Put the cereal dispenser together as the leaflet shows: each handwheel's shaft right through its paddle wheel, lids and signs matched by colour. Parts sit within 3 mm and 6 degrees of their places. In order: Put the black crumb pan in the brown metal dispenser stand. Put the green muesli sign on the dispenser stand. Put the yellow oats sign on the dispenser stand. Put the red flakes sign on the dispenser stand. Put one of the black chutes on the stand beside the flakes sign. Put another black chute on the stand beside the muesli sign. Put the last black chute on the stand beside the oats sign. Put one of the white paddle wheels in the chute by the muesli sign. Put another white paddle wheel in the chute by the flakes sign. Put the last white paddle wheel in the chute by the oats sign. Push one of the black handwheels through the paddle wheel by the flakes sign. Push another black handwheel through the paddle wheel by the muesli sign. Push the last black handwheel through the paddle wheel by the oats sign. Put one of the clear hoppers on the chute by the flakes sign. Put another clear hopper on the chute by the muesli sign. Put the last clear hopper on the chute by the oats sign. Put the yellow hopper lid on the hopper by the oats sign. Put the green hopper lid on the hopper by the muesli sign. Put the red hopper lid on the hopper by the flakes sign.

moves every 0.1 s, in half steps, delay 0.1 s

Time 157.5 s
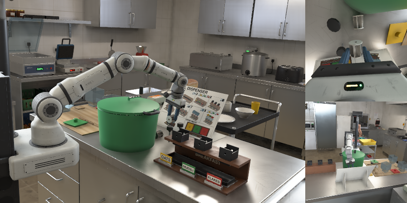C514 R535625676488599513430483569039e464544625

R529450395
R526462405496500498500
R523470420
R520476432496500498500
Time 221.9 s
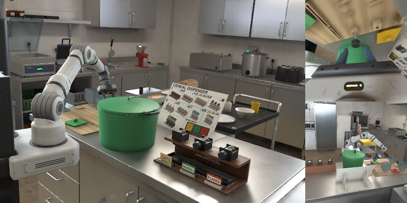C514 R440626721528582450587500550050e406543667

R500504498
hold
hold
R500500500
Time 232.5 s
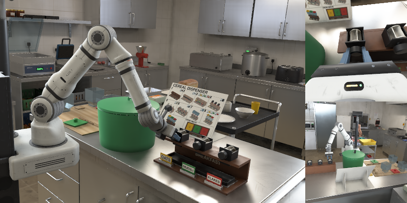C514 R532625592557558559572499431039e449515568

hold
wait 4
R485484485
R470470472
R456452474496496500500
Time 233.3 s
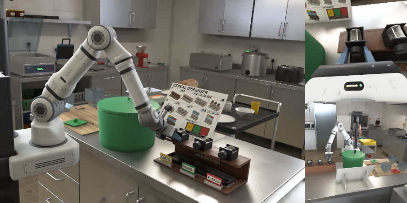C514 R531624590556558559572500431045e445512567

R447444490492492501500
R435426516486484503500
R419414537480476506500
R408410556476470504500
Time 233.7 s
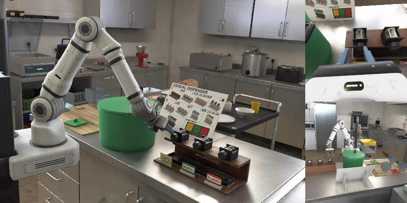C514 R519611590551562559577496437045e428502572

R401418569474468502540
R399434583474466498540
R397446591471464492540
R398458597471462488540
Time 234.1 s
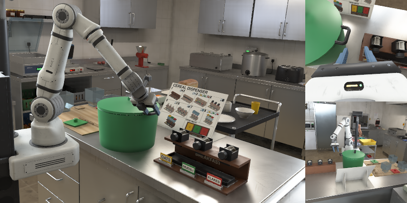C514 R499596604539573557589486456060e403494580

R398464601473460488540
R398472603473460488536
R399476605473458486500
R399480607475458486500
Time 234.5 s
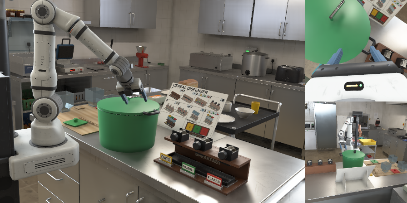C514 R479590624531581550595472485096e382493580

R399480609475458486500
R399484609477456486500
R399486611477456486500
R397492611481456486500
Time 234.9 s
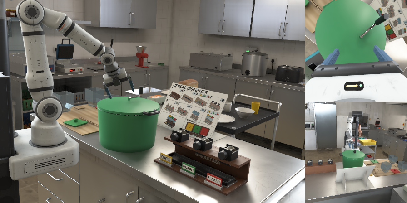C514 R459587645526586543591463518110e376494573

R397498611483454483500
R395506609484454481500
R395512609486454479500
R393516610488454479500
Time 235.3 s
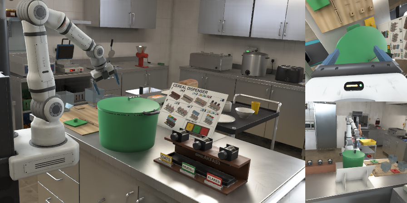C514 R442587663525588539579458545110e381494571

R393520610488454477500
R393524610488454475500
R395526609490454475500
R395528607490456475500
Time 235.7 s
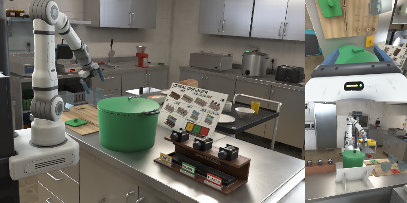C514 R419591687529587539550451572110e389493588

R395530605490456473500
R395532605489456471500
R397534605487456469500
R397534605487458469500
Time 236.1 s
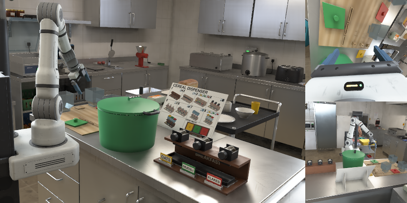C514 R399597708534584541516451586110e385497609

R397534605487458469500
R396534603487458469500
R398532603485460467500
R398532603485460467500
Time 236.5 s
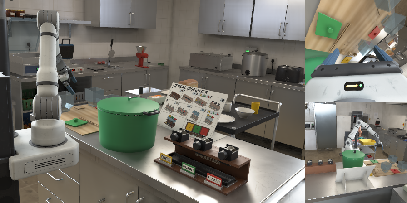C514 R379603728540580544481461590110e374507631

R398534603485460467500
R398532601485460467500
R400530597485462467500
R409528588485466469500
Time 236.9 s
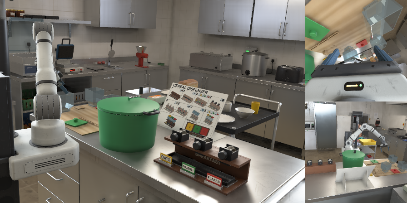C514 R362608746546576546454476586110e364518644

R424524575488472475500
R456514546493482485500
R481506518
hold
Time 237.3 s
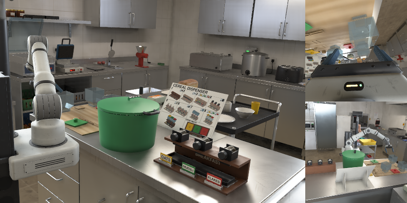C514 R347613761550572548436494576110e353535656

hold
hold
R485506517497494494500
R474510530495490490500
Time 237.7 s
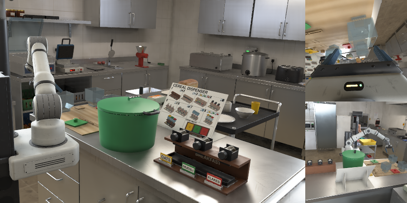C514 R346613761550572548435494576110e353536656

R475516532495490490500
R488514525497494492500
R499508512500496496500
R503508508
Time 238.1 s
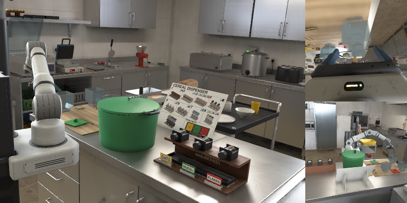C514 R343616767551570549431500572110e350543660

hold
hold
hold
hold
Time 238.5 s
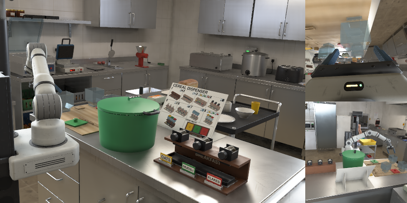C514 R343616768551570550430500572110e350543660

hold
R511514509
R522528518
R528538526
R526534524
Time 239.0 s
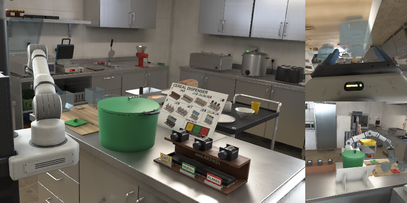C514 R346621771551570549430500572110e351546663

R524532522
R522530522
R522530522
R520524518
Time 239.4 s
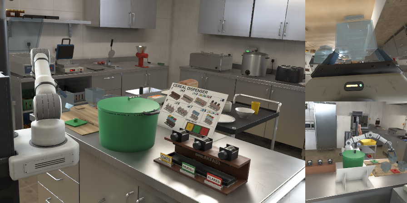C514 R351627775551570549430500572110e353552666

R511514509
R504506504
hold
R500498500500500500460
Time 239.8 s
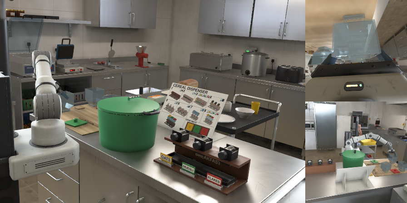C514 R352629777551570550430500572110e354554668

R500498500500500500460
R500498500500500500460
R500500500500500500490
R500500500500500500490
R500500500502500500490
hold
